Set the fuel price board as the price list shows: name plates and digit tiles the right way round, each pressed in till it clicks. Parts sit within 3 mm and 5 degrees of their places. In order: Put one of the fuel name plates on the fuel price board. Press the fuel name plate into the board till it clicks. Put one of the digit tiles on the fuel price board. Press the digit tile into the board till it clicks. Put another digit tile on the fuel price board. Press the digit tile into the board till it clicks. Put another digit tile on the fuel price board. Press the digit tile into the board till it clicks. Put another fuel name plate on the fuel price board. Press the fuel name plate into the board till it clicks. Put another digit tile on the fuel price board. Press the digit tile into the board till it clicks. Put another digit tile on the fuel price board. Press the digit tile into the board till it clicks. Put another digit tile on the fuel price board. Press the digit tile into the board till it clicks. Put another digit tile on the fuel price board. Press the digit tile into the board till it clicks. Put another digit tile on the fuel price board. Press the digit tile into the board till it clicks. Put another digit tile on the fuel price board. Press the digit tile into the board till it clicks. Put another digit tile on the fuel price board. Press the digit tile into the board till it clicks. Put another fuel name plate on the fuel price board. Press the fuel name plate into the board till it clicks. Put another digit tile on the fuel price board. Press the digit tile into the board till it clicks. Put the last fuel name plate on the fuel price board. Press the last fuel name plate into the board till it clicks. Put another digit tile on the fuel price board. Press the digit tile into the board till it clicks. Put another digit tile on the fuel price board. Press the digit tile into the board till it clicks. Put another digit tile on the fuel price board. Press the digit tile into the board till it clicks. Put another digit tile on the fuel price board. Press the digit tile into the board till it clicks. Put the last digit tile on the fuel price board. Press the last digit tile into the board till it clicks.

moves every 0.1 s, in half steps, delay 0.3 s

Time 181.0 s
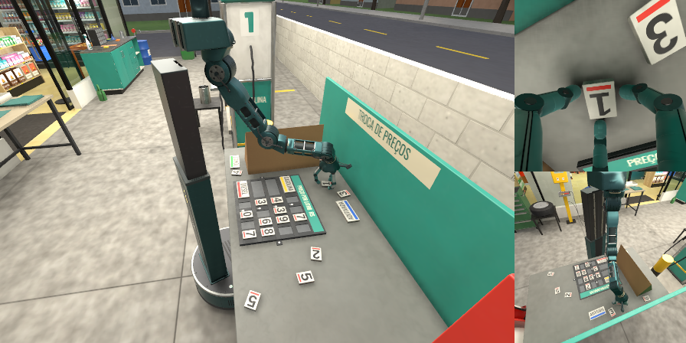C537 R585703492500600500429500429058t500463652i532519652m468519652e509632490

Rt500504500i496498500
Rt500499500i499499500m501500500
Rt500503499i494497498m505497498
R500498500t500504498i493496497m506496498
R500490502t500506498m507496498
R500478502i493496498
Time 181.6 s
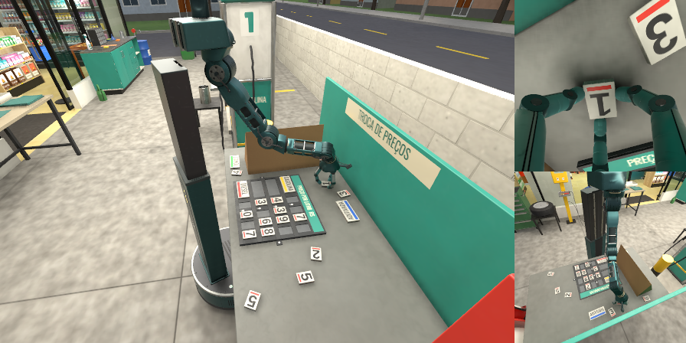C537 R585703492500600500429500429047t500468653i527516653m473516652e509632490

R500466500t500505499
R500460500
R500472500
hold
hold
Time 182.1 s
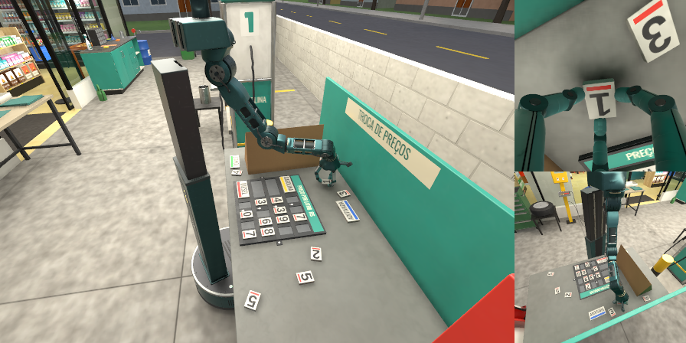C537 R585699492500600500429500429044t500469652i526515652m474515652e508633490

hold
R496492502500494500500
R489486505500486500500
R481482510500478500500
R474484513500472500500
